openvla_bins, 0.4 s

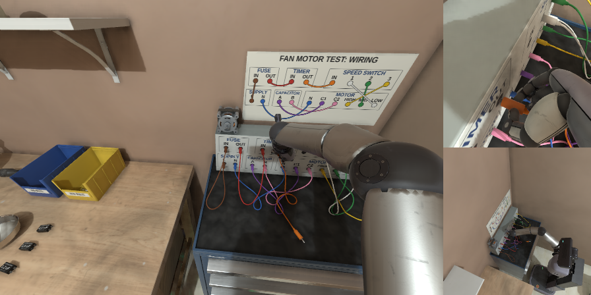R 224 29 677, -25 25 93, 91 38 14, 1, tips 12 29 89, 15 48 92, 6 38 53, -9 37 46. Base. Head 6 38. Camera 1530, 0 -79 -61

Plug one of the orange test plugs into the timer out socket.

129 128 129 124 151 98 0 128 128 128 128 128 128 128 128 128 128 128 128 128 128 128 128 128
